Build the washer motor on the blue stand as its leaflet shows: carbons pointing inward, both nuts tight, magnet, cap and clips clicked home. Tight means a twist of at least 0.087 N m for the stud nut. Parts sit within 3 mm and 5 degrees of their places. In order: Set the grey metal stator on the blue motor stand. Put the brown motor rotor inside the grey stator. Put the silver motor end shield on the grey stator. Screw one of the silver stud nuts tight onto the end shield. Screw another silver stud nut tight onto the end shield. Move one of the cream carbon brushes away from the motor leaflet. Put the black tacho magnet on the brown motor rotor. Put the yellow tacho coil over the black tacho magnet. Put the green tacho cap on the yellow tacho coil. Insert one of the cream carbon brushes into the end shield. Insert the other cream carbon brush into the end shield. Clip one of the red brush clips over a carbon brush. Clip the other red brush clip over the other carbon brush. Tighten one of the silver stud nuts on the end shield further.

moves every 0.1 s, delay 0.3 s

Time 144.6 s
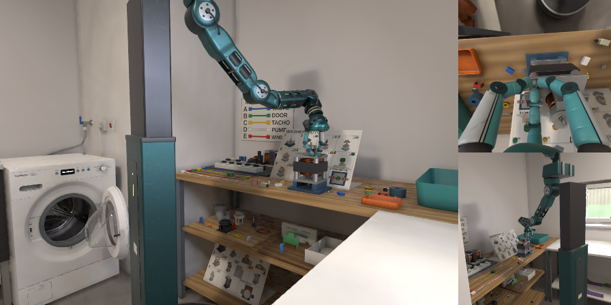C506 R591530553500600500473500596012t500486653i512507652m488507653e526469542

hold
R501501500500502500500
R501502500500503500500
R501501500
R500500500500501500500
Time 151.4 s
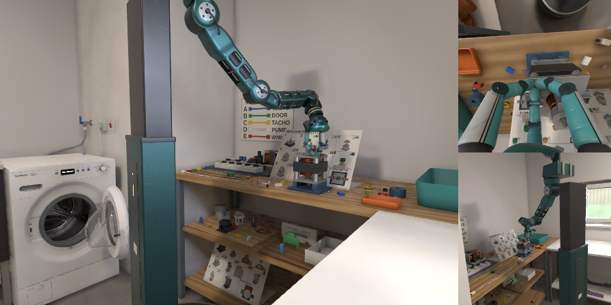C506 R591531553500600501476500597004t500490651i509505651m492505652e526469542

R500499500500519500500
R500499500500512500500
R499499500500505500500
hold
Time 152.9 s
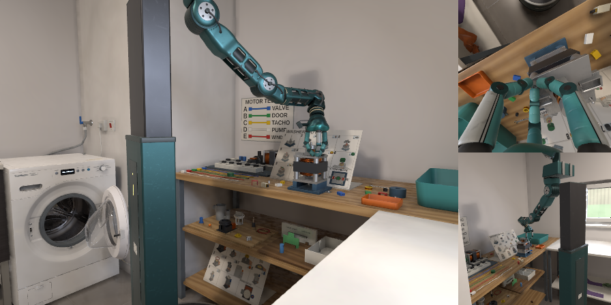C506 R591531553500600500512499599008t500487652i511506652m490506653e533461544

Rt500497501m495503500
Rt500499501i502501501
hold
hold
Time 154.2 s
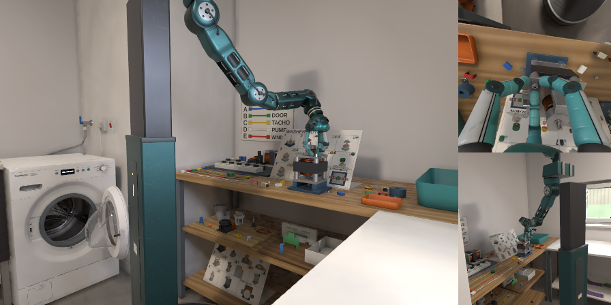C506 R591531553499600500449499586021t500481653i516509653m483510652e523472540

R499501500500500500500
hold
R500500500m500500501
hold
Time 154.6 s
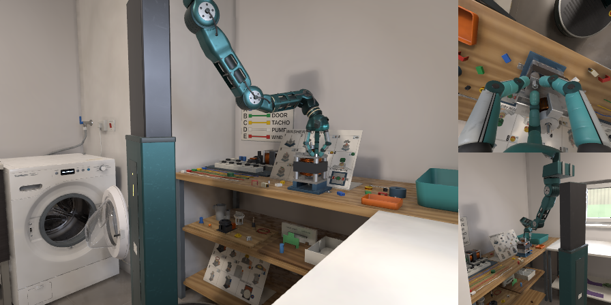C506 R591531553500600500432500573021t500481653i516509653m483510652e519475538

Rt500503500i497498500m502499501
Rt500505500i495497500m505497500
Rt500505500
Rt500505500i495497500m505497500
Rt500505500i499499500m505497500
Rt500505500m505497500
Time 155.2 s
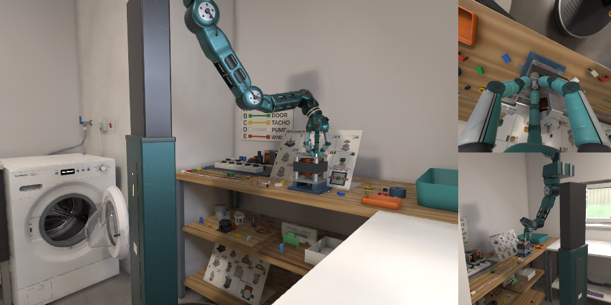C506 R591531553500600500431500573017t500484653i514508653m485509653e519475538

Rt500501499i498499499m502499499
Rt500510494i485491491m513492491
Rt500519488i474485481m523487482
Rm523487483
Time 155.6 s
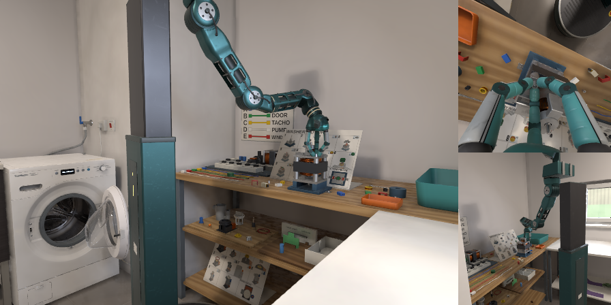C506 R591531553500600500431500573009t500488653i512507654m489506654e519475538

R500500500500501500500t500519489i474485481m524487483
R500499500500508500500t500521487i472483478m526485480
R500499500500516500500t500523485i469482475m529484476
R500499501500520500500t500524485i468481474m530483475
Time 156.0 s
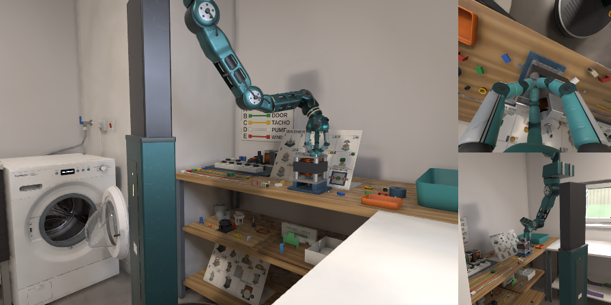C506 R591531553500600500431500573005t500490652i510506652m491505652e519475538

R500499501500521500500
R500499501500520500500
R499499501500520500500
R499499501500520500500
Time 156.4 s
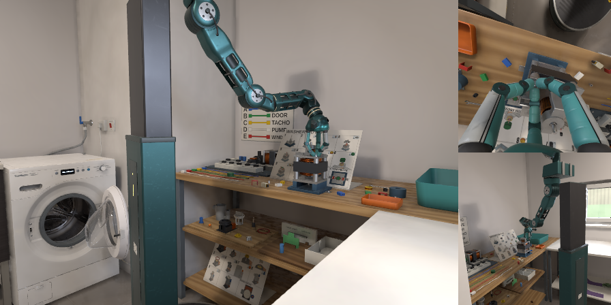C506 R591531553500600500446500584004t500490651i510506652m491505652e522473540

R499499501500521500500
R499499501500521500500
R499499501500521500500
R499500501500521500500
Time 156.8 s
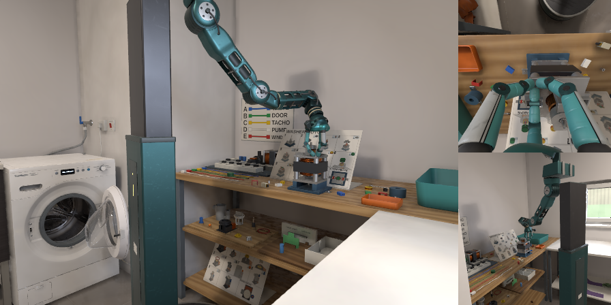C506 R591531552500600500472500596004t500491651i510506652m491505652e526469542

R500500502500519500500
R500500502501512501500
hold
Rm530484476
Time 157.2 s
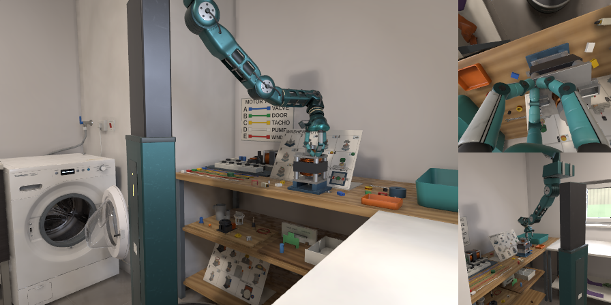C506 R591531552501600500501500600004t500491651i511506653m491505652e532463543

Rm530484476
Ri467481473m530485476
Rm530485476
Rt500518489i474485481m524488483
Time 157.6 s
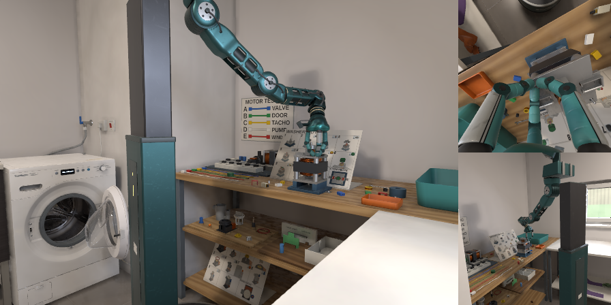C506 R591531552500600500512500599004t500491652i511506653m492505652e534461544

Rt500506497i490494495m509496495
Rt500499500i501500500m499500500
Rt500499500
Rt500499500i501501500m499501500
R499500501500500500500t500499499i502501499m498501499
Rt500496499i505503500m495503500
Rt500494499m494504500
Rt500494500i503502500
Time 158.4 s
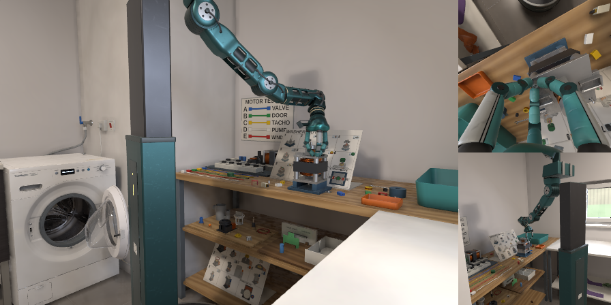C506 R591531553500600500512500599009t500487653i512507653m490506652e534460544

Rt500497501
hold
hold
R501500500500487500500
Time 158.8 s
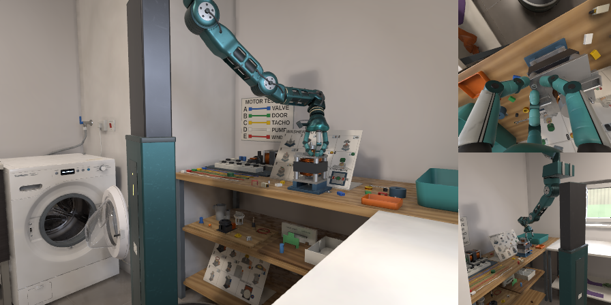C506 R591531553500600500512500599021t500481652i516510653m484509652e534461544

R501500500500473500500
R499501500500467500500
R499500500500467499500
R499500500500466499500
R500500500500468500500
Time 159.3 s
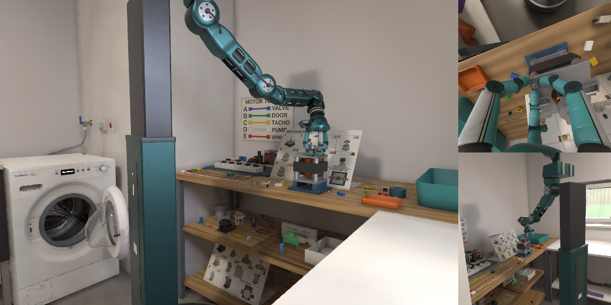C506 R592531553499600500494500600022t500481653i517510653m483510652e531464543

R500500500500480500500
hold
R500500500500499499500
hold
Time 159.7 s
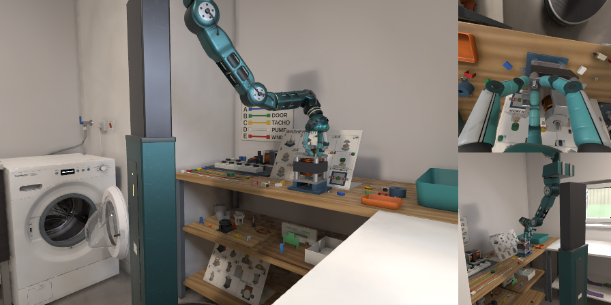C506 R591531553499600500449500586022t500481653i517510653m483510652e523472540

hold
Rt500503500i497499500m502499500
Rt500506500i496497500m504498500
hold
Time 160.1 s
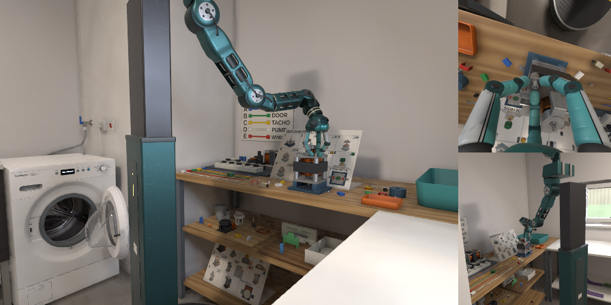C506 R591531553500600500443500582022t500481653i517510653m483510652e521473539

Rt500506500i495497500m504498500
Rt500506500i495497500m504498500
Rt500506500i495497500m504498500
Rt500500499i499500499m504498500
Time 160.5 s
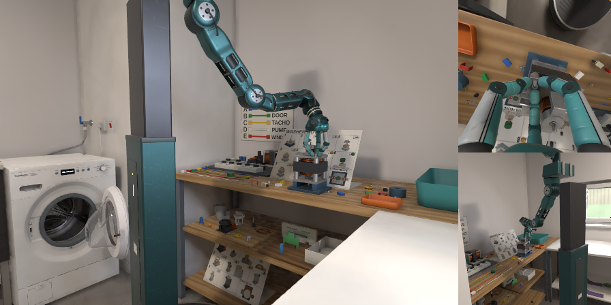C506 R591531553500600500443500582014t500486653i513508653m486508652e521473539

Rt500500499i500500499m504498500
Rt500508496i491495495m506497496
Rt500518492i480488488m516490489
R500500500500501500500t500523488i474485482m522487483
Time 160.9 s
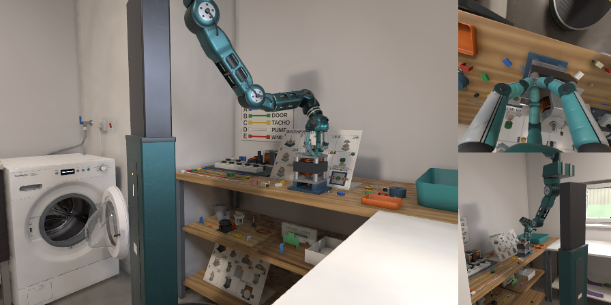C506 R591531552500600500443500582008t500489654i511506654m489506653e521473539

R500500500500507500500t500521488
R500500501500514500500
R500500501500517500500
R500500501500518500500t500521487i474485481m523487483
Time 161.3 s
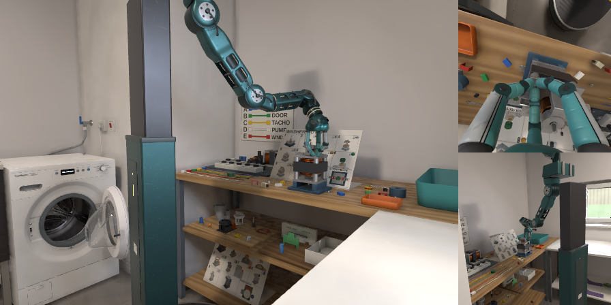C506 R591531552500600500444500583004t500491653i510506653m491505652e521473539

R500500501500518500500t500524485i471483478m525485480
R500500501500517500500t500526483i469481475m528484477
R500500501500511501500t500527482i467481472m530483475
Rt500526483i467481473
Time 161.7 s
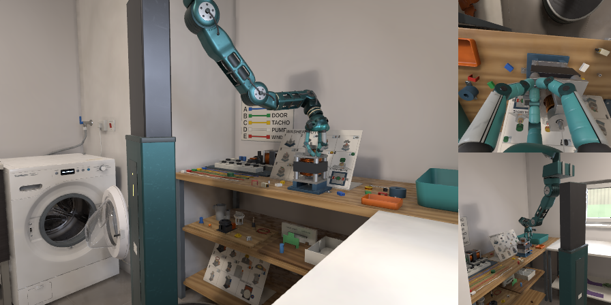C506 R591531552500600500463500593004t500491653i510506653m491505652e525470541

R499500502501501500500
hold
Rt500522485i465480472m529484476
hold
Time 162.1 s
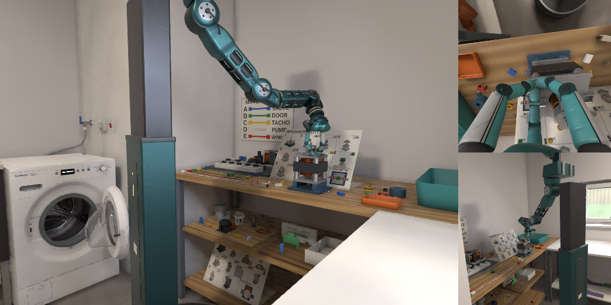C506 R592531552500600499478500598003t500494652i511507653m492505651e528467542

Rt500517489i472484480m523488483
Rt500506497i490494495m508496495
Rt500499500i500500501m499500500
Rt500499500i501500500
Rt500499499i501501499m499501499
Rt500499499i502501499m499501499
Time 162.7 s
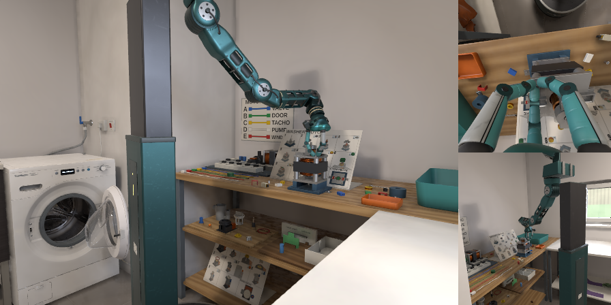C506 R592531552500600500478500598004t500493652i512507654m491505652e528467542

Rt500495499i504502499m496503500
Rt500491499i505503499m493504500
Rt500491499i504502500m494503501
Rt500494500m497502501
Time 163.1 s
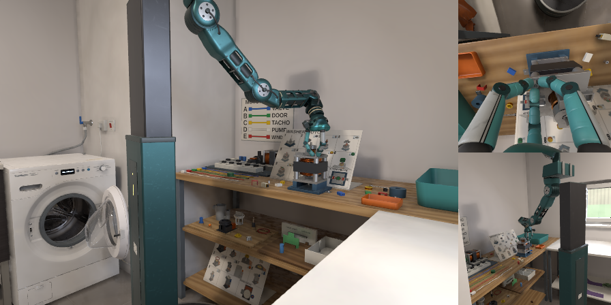C506 R592531553500600500478500598010t500489653i514508653m489506651e528467542

Rt500499501i499500500
hold
hold
hold
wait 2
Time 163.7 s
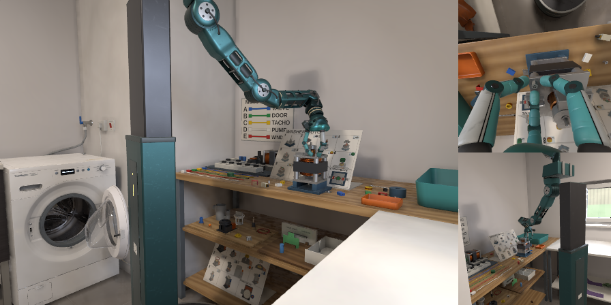C506 R591531553500600500478500598022t500481653i517510653m483510652e528468542

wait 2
R500487500
R500473500
R500460501500499500500
R499455503500498500500
R492460509502494500500
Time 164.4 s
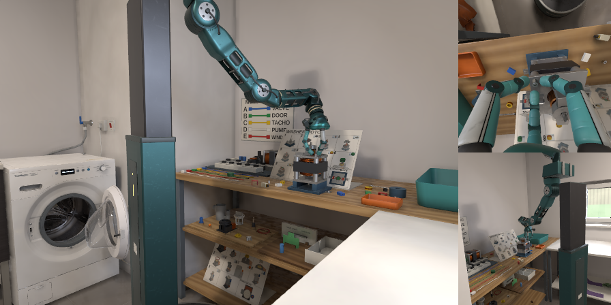C506 R591527553500600500478500598022t500481653i517510653m483510652e527468542

R484473515505488501500
R474487519506483501500
R469495522506479500500
R467501523506476499500
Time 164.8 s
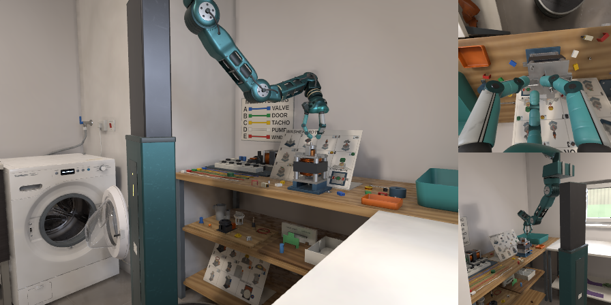C506 R589511555501600503472498596022t500481653i517510653m483510652e527468543

R468504523505473499500
R471508522503471500500
R474511522502470500500
R477514522501470499500
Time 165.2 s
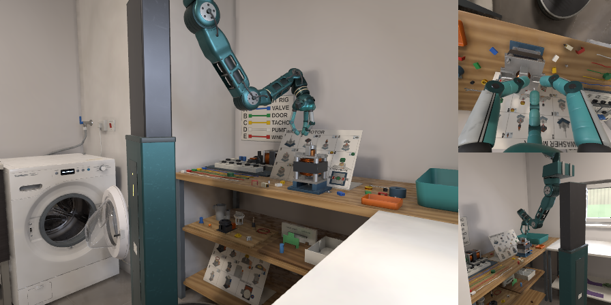C506 R577509564499599511444490582022t500481653i517510653m483510652e517475542

R479516522500469498500
R480518522499469498500
R482520523499469498500
R484522524499469497500
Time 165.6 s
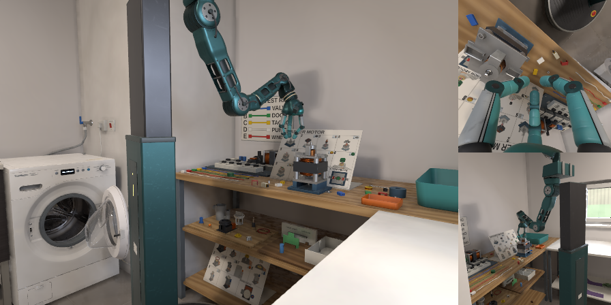C506 R566514573495599511415490551022t500481653i517510653m483510652e506481540

R485525525498469497500
R486529526498470497500
R487533526499471497500
R487538527499472497500
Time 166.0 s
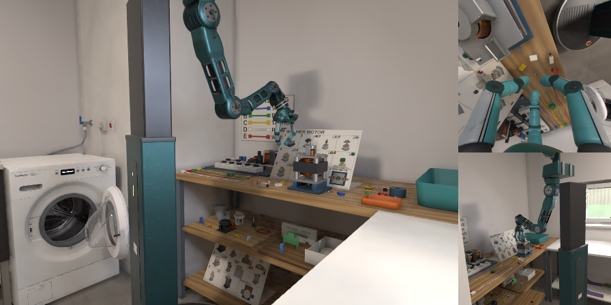C506 R559522583494600506401494508022t500481653i517510653m483510652e499484539

R487543527499473497500
R487545526499476497500
R487545522500479497500
R490541516501485498500
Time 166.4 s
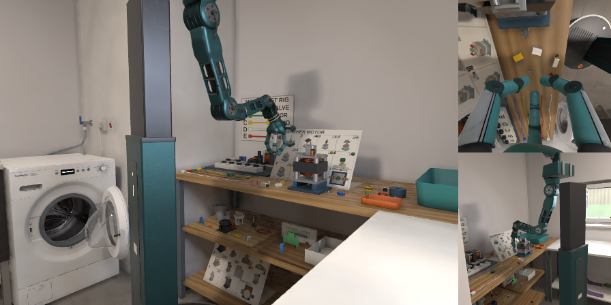C506 R553537594497600501406497467022t500481653i517510653m483510652e494485539

R493536509501491499500
R496528504501496499500
R498522501501498500500
R499513500
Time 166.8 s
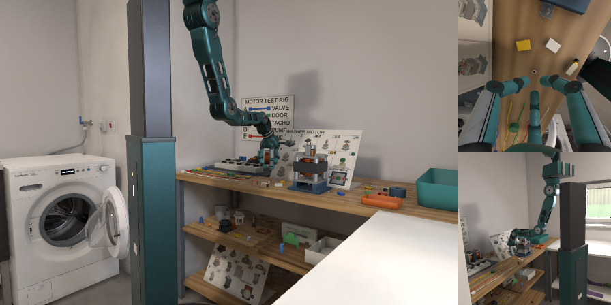C506 R548555602500600499418499443022t500481653i517510653m483510652e493485541

hold
hold
hold
hold
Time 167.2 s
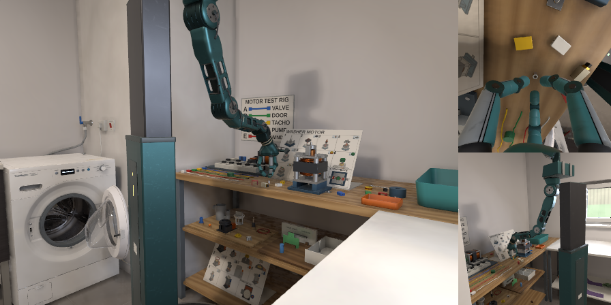C506 R547562602499600500419500441022t500481653i517510653m483510652e495484543

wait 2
R502508499
R502516498500499499500
R502518498
R501514500
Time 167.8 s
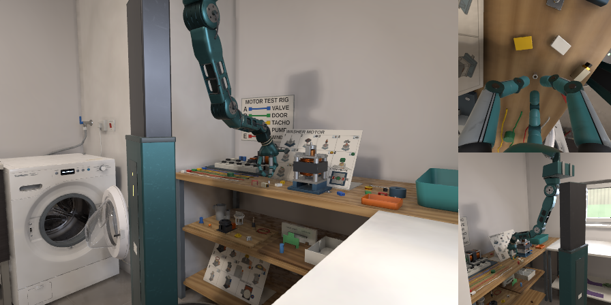C506 R547563602500600500419500441022t500481653i517510653m483510652e494484543

R501509501500500500500
R500505500
R500502499
hold
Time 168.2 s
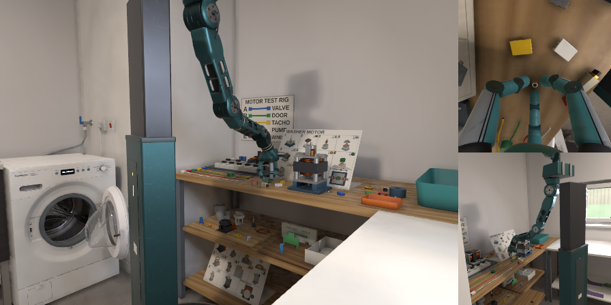C506 R548569602500600500420500440022t500481653i517510653m483510652e496483545

hold
Rt500505500i496498500m504498500
hold
Rt500505500i496497500m504497500
Rt500505500i495497500m504497500
Rt500505500m504497500
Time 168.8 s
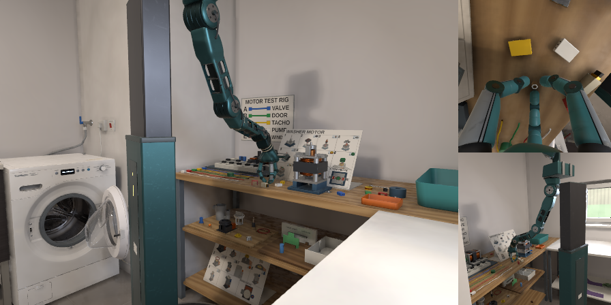C506 R548570602500600500420500440021t500482653i516509652m484509652e497483545

Rt500505500i495497500m505497500
Rt500501499i499499499m501499499
Rt500504498i495497497m505497497
Rt500506496i492495495m507496495
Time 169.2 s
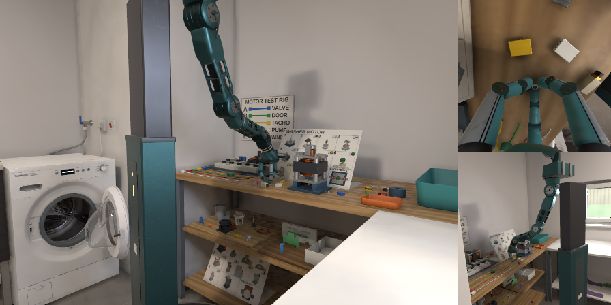C506 R548570602500600500420500440009t500488653i511507653m489507653e497483545

Rt500506497i493496496
hold
hold
R500496500
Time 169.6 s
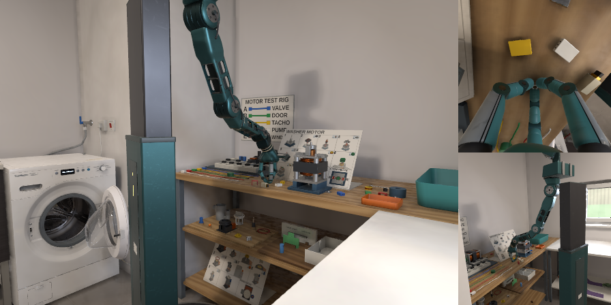C506 R548570602500600500420500440006t500490652i510506652m490506652e497483545

R500490500
R501482500
R503477500500501500500
R507476500500502500500
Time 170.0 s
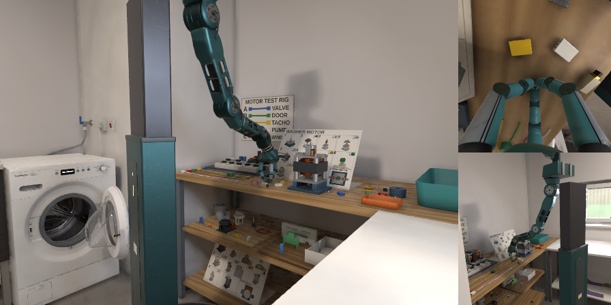C506 R548569602500600500420500440006t500490652i510506652m490506652e497483545

R510479499500503500500
R516480499499505500500
R520478498499506500500
R524476497499507500500
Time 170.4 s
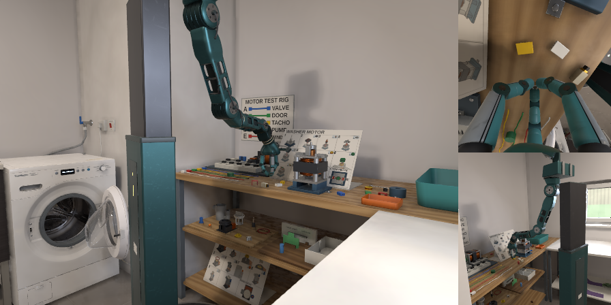C506 R550560602500600500419501442006t500490652i510506652m490506652e495484543

R526474495499508500500
R528471494500510500500
R530468491500511500500
R531465489500511500500
